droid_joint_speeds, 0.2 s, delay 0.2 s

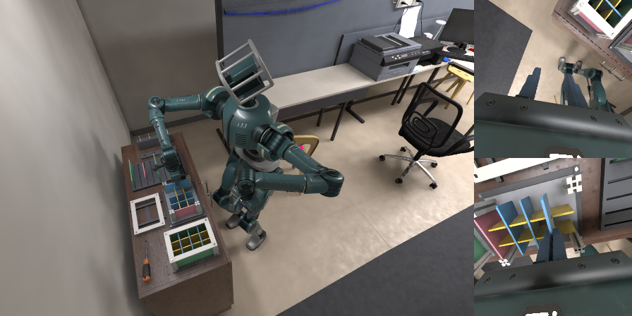R joints 96 31 -109 104 91 -74 92, 431 -104 926, 0 0 -100, -33 -94 0, 3. L joints 138 75 -125 123 -74 94 -136, 349 330 1078, 0 0 -100, 0 -100 0, 44. Torso joints 420. Base. Camera 741 727 1975, -46 -52 -72, -75 67 -1

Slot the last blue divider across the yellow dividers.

[-0.18, -0.04, -0.07, -0.09, -0.17, 0.13, 0.01, 1.00, 0.00, 0.00, 0.00, 0.01, 0.00, 0.00, 0.00, 0.60, 0.002, 0.000, 0.000, 0.00]
